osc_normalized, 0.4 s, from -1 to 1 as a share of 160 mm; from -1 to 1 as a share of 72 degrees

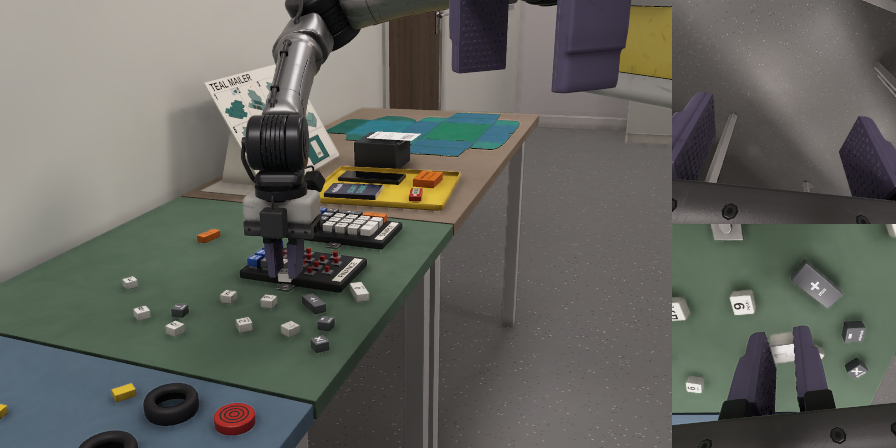R 411 -300 833, 0 0 -100, -81 59 0, 17. L 402 200 1155, 0 0 -100, 0 -100 0, 94. Camera 677 563 1207, -35 -88 -33, -92 38 -4

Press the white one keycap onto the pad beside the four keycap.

[-0.313, -0.409, -0.052, 0.003, 0.001, -0.106, 0.78, -0.001, 0.000, 0.000, 0.000, 0.000, 0.000, -1.00]
